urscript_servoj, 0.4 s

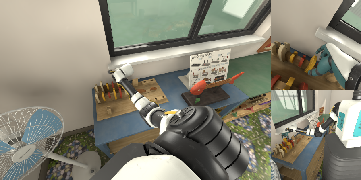R joints 27 18 76 10 -57 26, 614 -384 140, 21 15 -97, 89 -43 13, 49, tips 15 2 125, 15 88 125, 6 44 74, -10 40 66, -21 39 59. Torso joints 440. Base. Head -43 49. Camera 50 -58 740, 48 -45 -76, -68 -73 0
servoj([0.4706, 0.3165, 1.3213, 0.1829, -1.0015, 0.4544])
rq_move(126)
set_thumb([0.015, 0.002, 0.125])
set_index([0.015, 0.088, 0.125])
set_middle([0.006, 0.044, 0.074])
set_ring([-0.010, 0.040, 0.066])
set_little([-0.021, 0.039, 0.059])
set_torso([0.440])
set_base([0.000, 0.000, 0.0000])
set_head([-0.7504, 0.8552])

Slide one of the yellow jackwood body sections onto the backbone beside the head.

servoj([0.5595, 0.3027, 1.1289, 0.2215, -1.0147, 0.4132])
rq_move(147)
set_thumb([0.015, 0.006, 0.125])
set_index([0.015, 0.080, 0.125])
set_middle([0.006, 0.044, 0.075])
set_ring([-0.011, 0.040, 0.066])
set_little([-0.021, 0.040, 0.059])
set_base([0.000, 0.000, 0.0004])
